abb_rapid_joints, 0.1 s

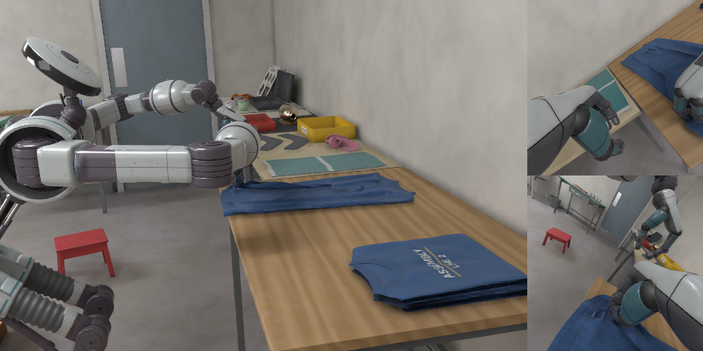R joints 125 23 -92 97 100 -44 -18, 700 194 39, 1 13 -99, 7 99 13, 0, tips 21 47 153, 29 63 155, 7 63 154. L joints 129 75 -83 114 -107 68 -142, 730 381 139, 0 -1 -100, -100 8 0, 30, tips 21 -33 153, 30 -83 155, 6 -83 154. Torso joints 273. Base. Camera 446 -1665 608, 18 94 -28, 98 -20 -5
T_ROB_R: MoveAbsJ [124.9,23.0,-92.2,96.9,100.4,-44.1,-17.6], vmax, fine, tool0;
T_ROB_R: g_MoveTo 0.0;
T_ROB_R: Set_thumb [21.1,47.5,153.2];
T_ROB_R: Set_index [29.5,62.8,155.0];
T_ROB_R: Set_middle [7.1,63.0,153.7];
T_ROB_L: MoveAbsJ [128.9,75.0,-82.5,114.4,-107.0,68.3,-142.3], vmax, fine, tool0;
T_ROB_L: g_MoveTo 29.9;
T_ROB_L: Set_thumb [21.4,-32.9,152.9];
T_ROB_L: Set_index [30.0,-83.1,154.7];
T_ROB_L: Set_middle [5.8,-83.3,154.3];
Set_torso [272.5];
Set_base [0.0,0.0,0.0];

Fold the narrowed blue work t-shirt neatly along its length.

T_ROB_R: MoveAbsJ [125.8,23.7,-91.9,97.9,100.5,-45.2,-17.0], vmax, fine, tool0;
T_ROB_R: Set_thumb [25.8,83.3,136.7];
T_ROB_R: Set_index [28.4,37.0,142.3];
T_ROB_R: Set_middle [6.8,53.4,147.9];
T_ROB_L: g_MoveTo 29.6;
T_ROB_L: Set_thumb [21.2,-32.3,153.0];
T_ROB_L: Set_index [29.8,-83.4,154.8];
T_ROB_L: Set_middle [5.6,-83.4,154.4];
Set_base [0.1,0.0,0.0];
